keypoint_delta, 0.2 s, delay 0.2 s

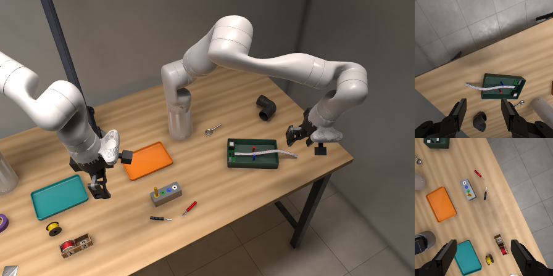R -265 801 558, 10 99 11, 7 11 -99, 85. L 301 867 754, -18 96 24, -98 -15 -13, 58. Camera 1067, 0 75 66, 100 0 0

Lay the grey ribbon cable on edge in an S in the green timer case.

R500500500 L513547498502492518458469567
